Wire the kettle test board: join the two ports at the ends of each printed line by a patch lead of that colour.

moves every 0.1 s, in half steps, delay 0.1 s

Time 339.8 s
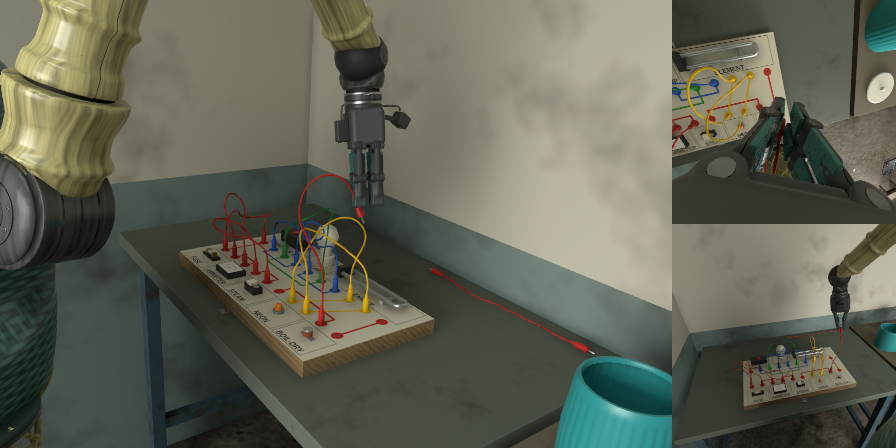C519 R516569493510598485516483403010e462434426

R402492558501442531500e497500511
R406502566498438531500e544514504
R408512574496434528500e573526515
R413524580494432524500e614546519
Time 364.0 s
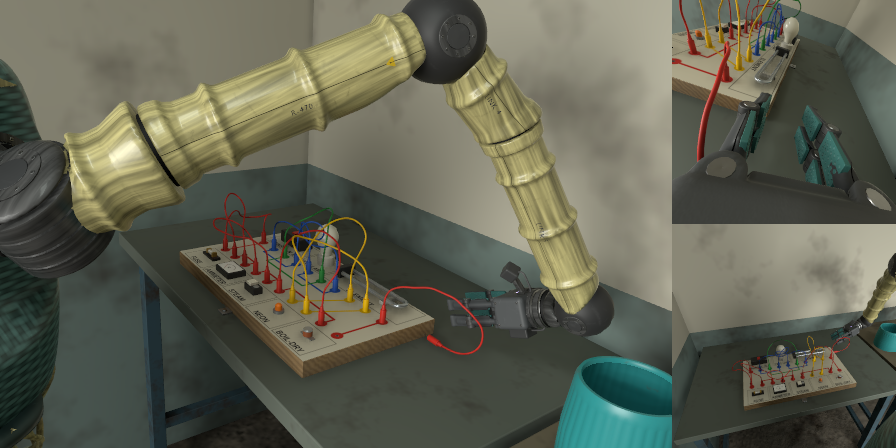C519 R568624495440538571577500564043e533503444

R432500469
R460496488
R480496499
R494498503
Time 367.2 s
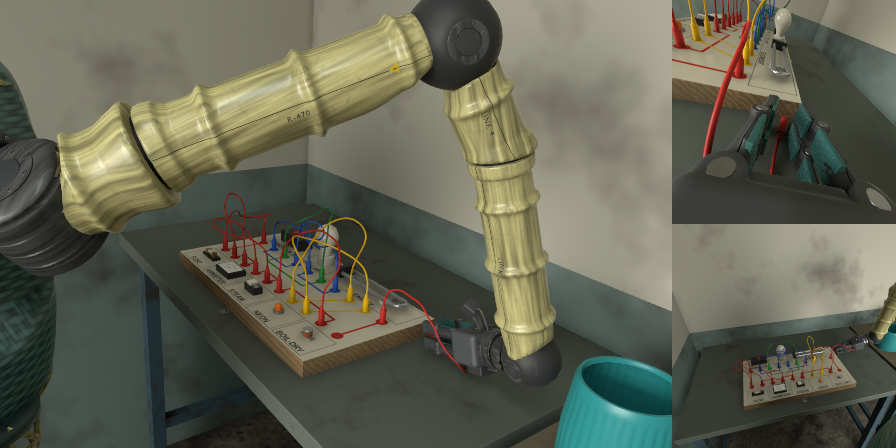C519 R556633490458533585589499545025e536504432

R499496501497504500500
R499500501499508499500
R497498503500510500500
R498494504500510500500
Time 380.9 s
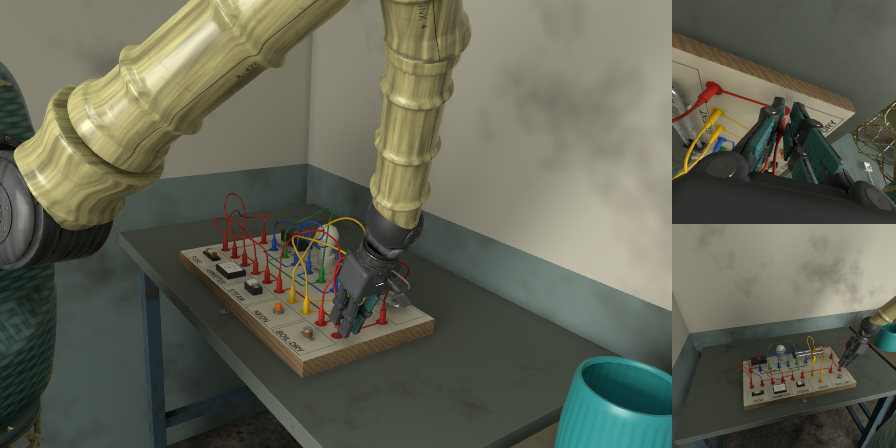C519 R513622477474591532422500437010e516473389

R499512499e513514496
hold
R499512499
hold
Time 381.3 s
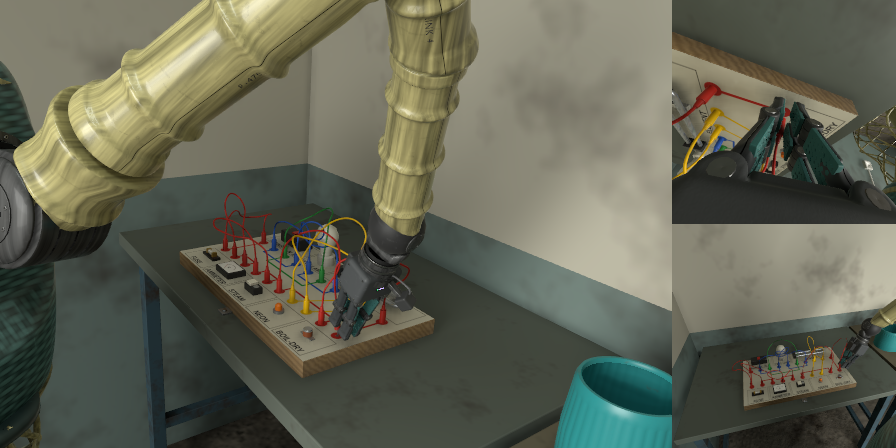C519 R513623477473590534422500437010e518476386

hold
R500502500e493488522
R500496500e487480525
R497496500e489482521
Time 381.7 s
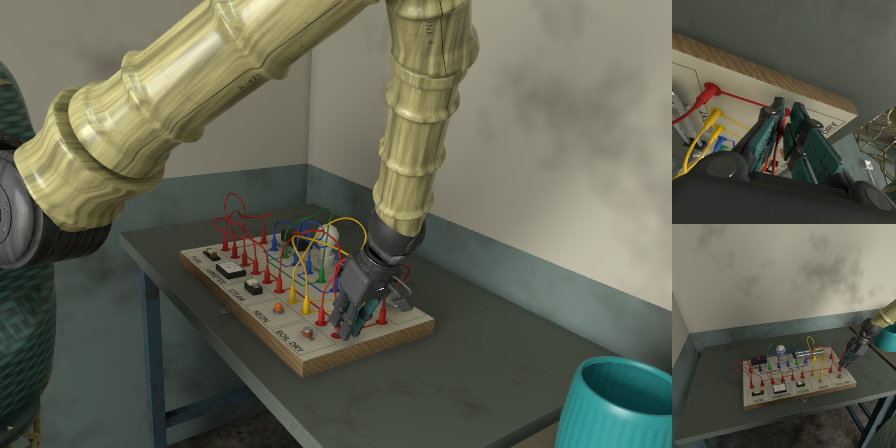C519 R513623477473590534422500437010e518475386

R494500500e498494510
R496508498e507506502
R500512500e511512498
R500512500
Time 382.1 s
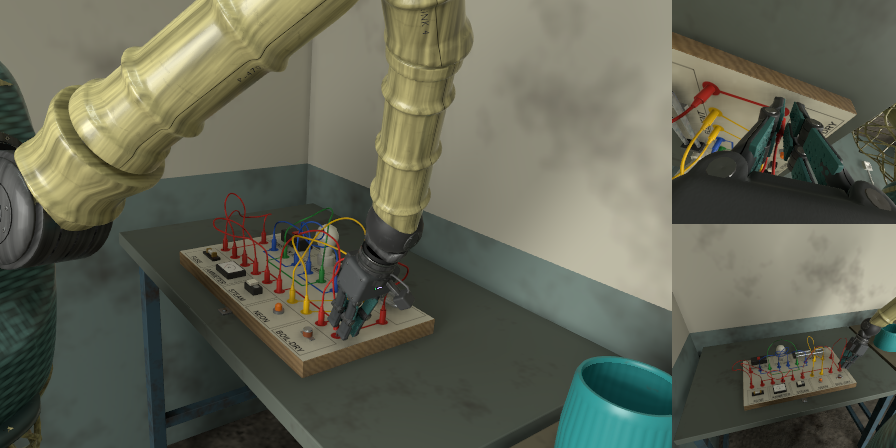C519 R512623477473591533422500437010e517474389

hold
R499504499
hold
hold
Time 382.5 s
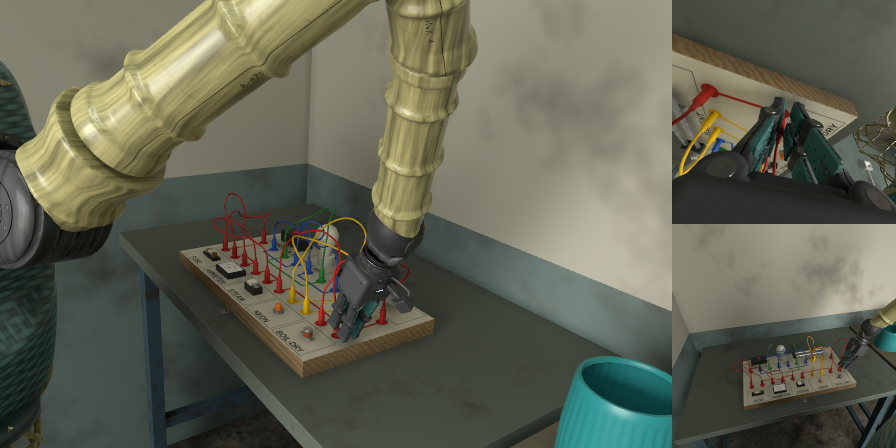C519 R512624477473590533422500437011e518475388

hold
hold
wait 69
R500506500499500499510
R500506500499500499506
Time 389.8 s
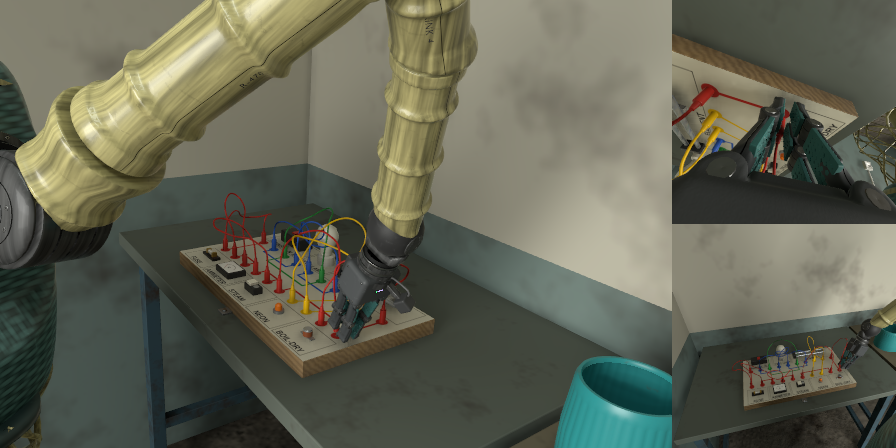C519 R512624477473590533422500437010e518475388

hold
hold
R497496500499500499500
R499492499489500491500e480466547
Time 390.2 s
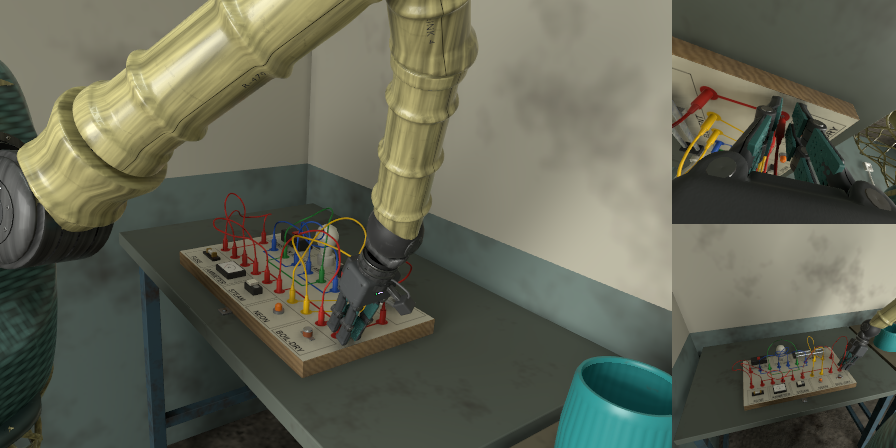C519 R512625477474591533422500437017e518475389

R500490500481500485500e464442583
R498494504485500489500
hold
hold
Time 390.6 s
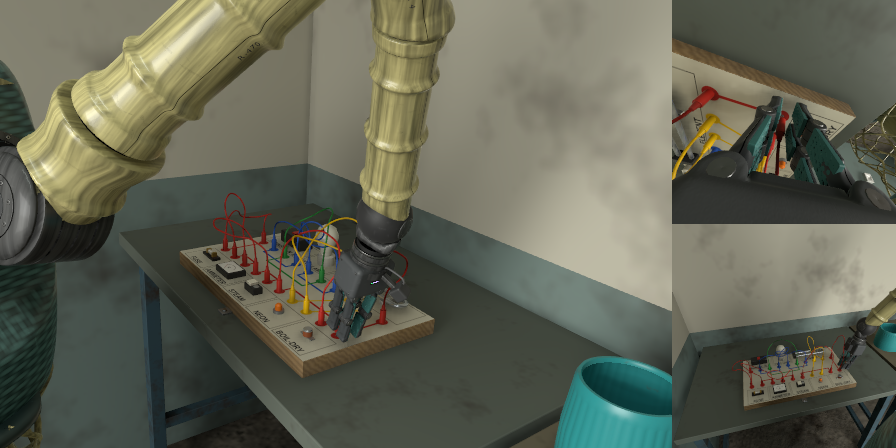C519 R512624478480595524422499437017e513467400

R503500497500500500500
R500498503499500499483
R497498503
hold
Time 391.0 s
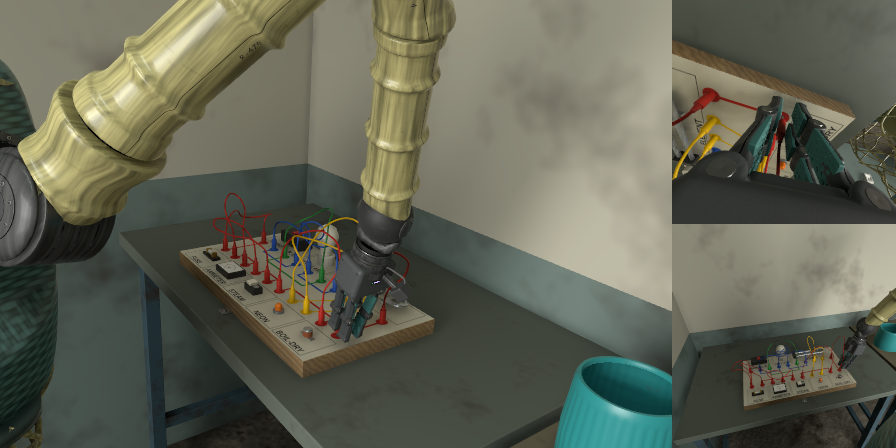C519 R513624477480595524422500437011e513467401

hold
hold
R499500499
R499500499500500500500
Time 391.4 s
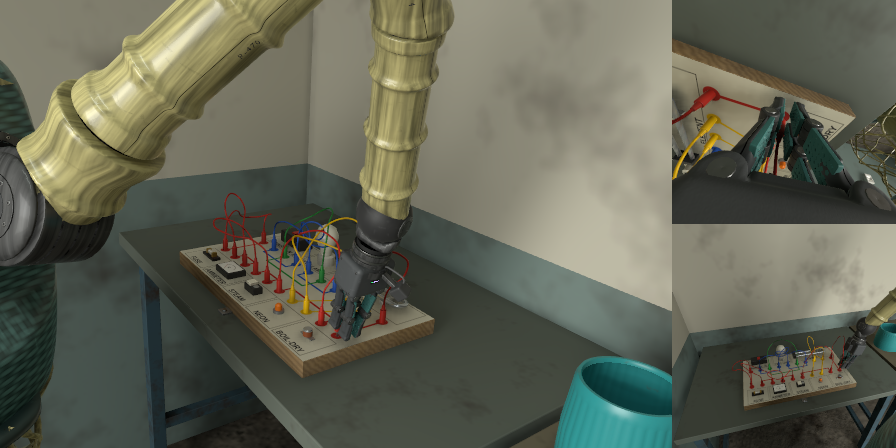C519 R512624477481595524422500437010e513466402

hold
hold
R499506499
R499510499
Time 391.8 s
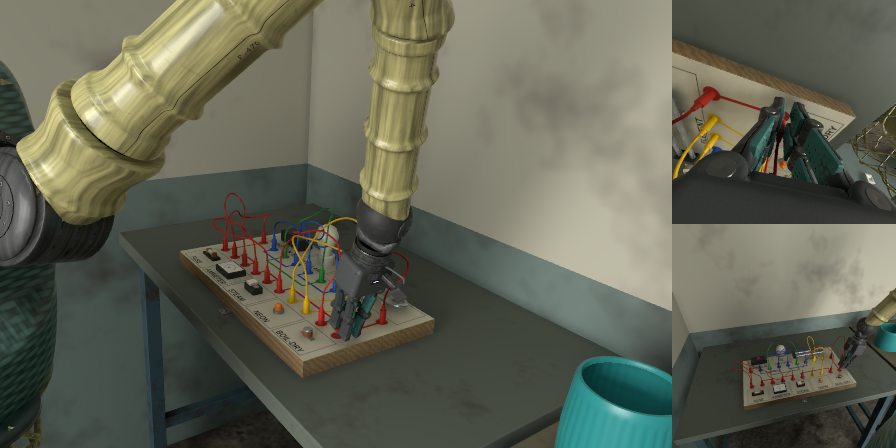C519 R512624477481595524422500437010e513467401

R499514499497500500500
R497518500496498498500e506506522
R497518500e506508519
R497520500496500498500e509508522
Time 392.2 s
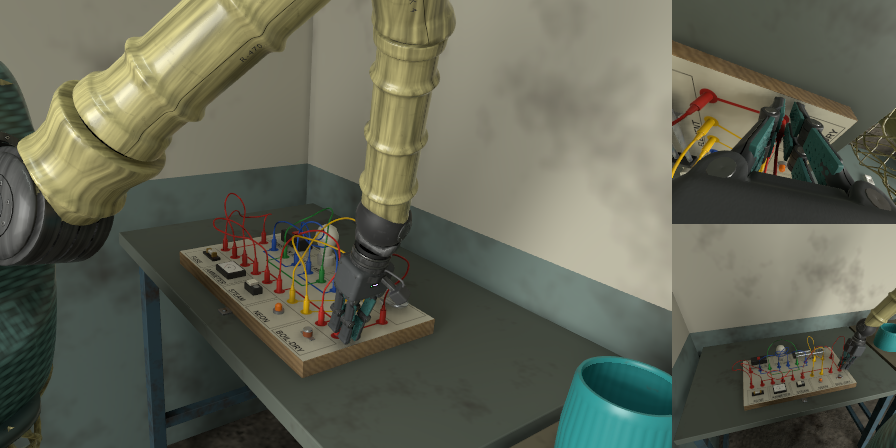C519 R512625477481595524422500437010e514468402

Re507506523
hold
R499506499499500499500
R499500499500500500500
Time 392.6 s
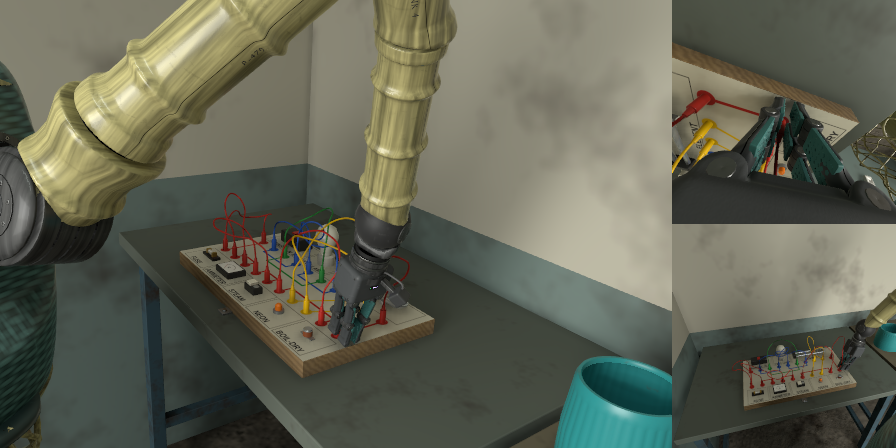C519 R512626477481595523422500437010e515469402

R499496499
R500492497501500501513
hold
hold
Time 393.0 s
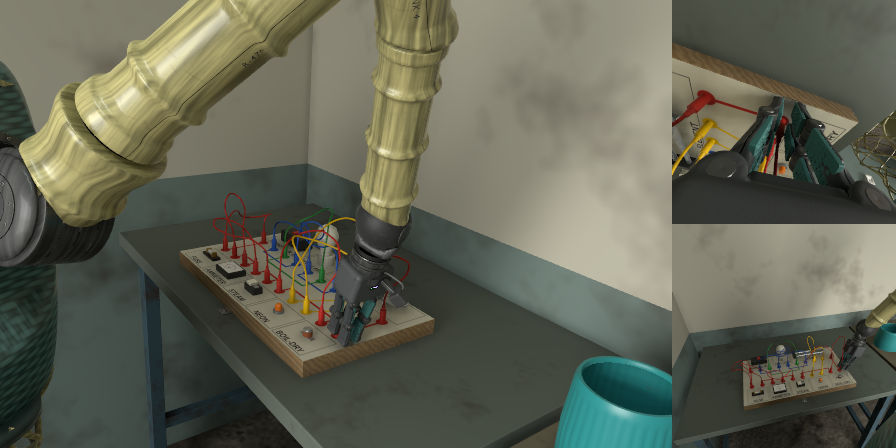C519 R512626477480595524422500437022e515469401

hold
hold
R499500501
hold
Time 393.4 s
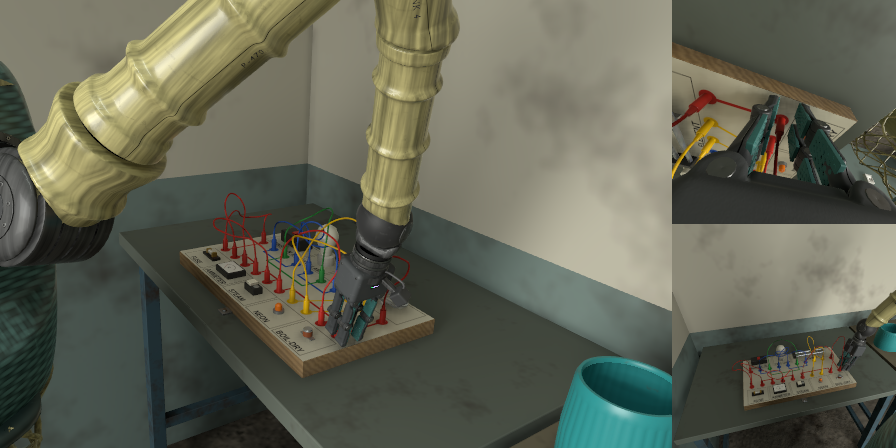C519 R512625477480595524422500437024e515469399

hold
R506478492493500498500
R512456481485500495503
R520432471479498492500
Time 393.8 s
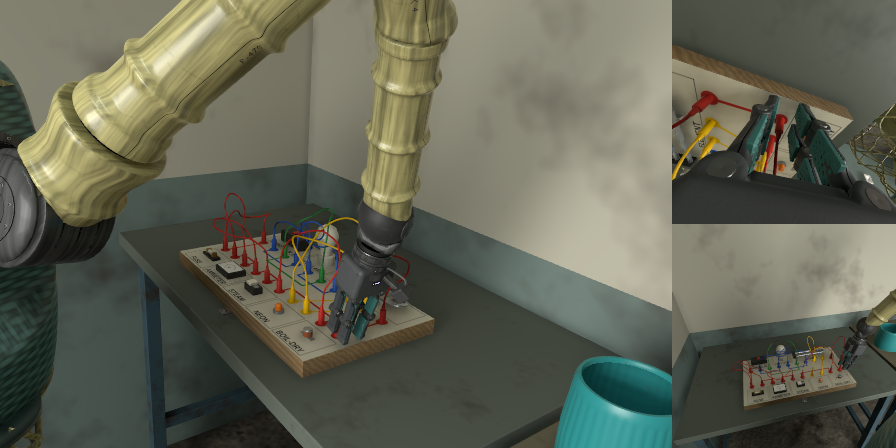C519 R514623476481596521422498437024e513468400

R525420462474498491515
R532410455469498493500e411424523
R534408451468498491540e395420551
R531408456469496490540e387422569
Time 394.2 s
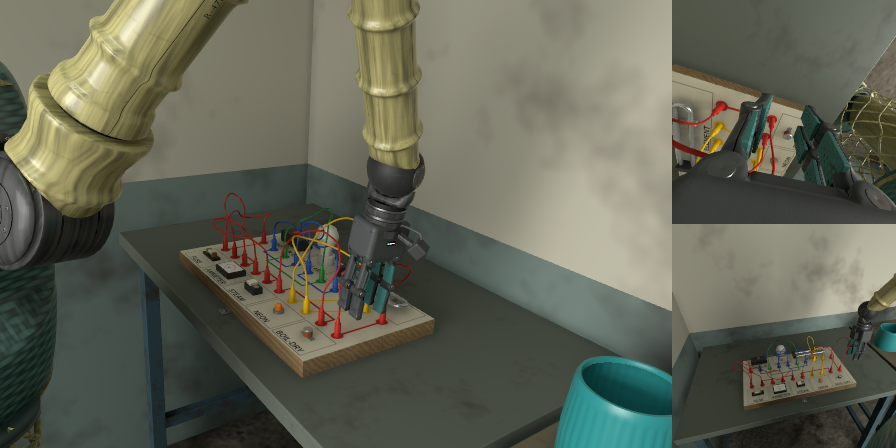C519 R519605467486599502423491437044e497453403

R525410465471496491540e393434572
R518424473476496494535e410454562
R517442480483498496500e434470546
R509470489490498498500
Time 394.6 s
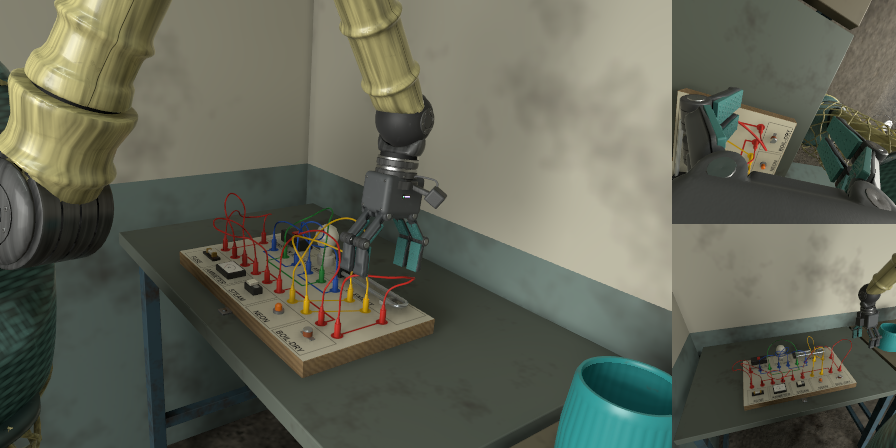C519 R524588460492598484423484438111e476439415

hold
hold
R500500500
hold
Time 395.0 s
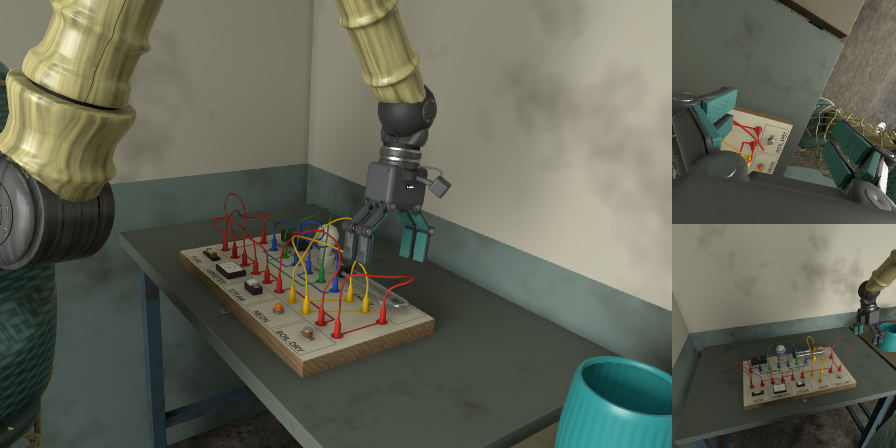C519 R525586459493598481424482438112e471437419

hold
hold
hold
hold
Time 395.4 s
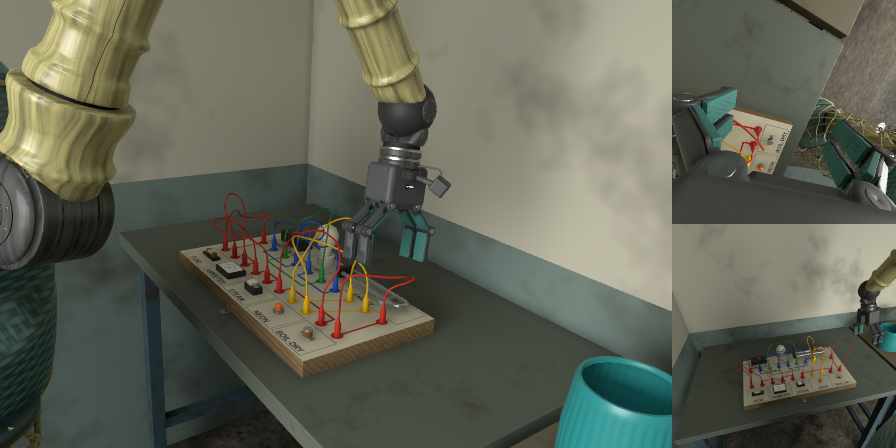C519 R525586459493598481424482438112e471437419

hold
hold
hold
hold
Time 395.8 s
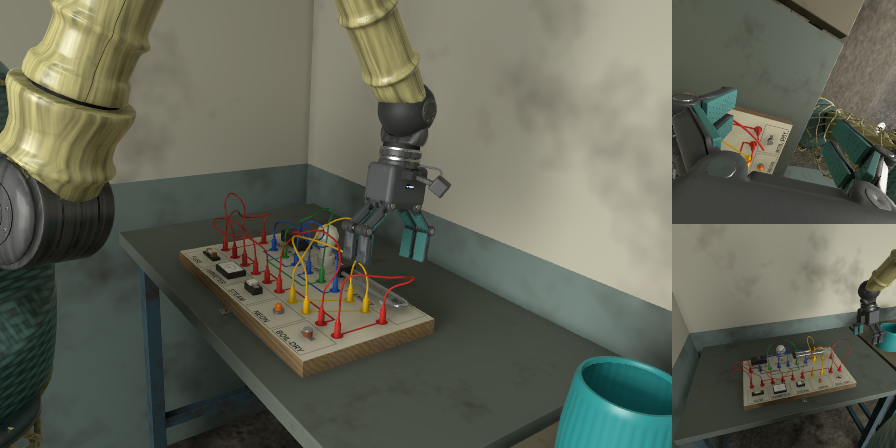C519 R525586459493598481424482438112e471437419

done
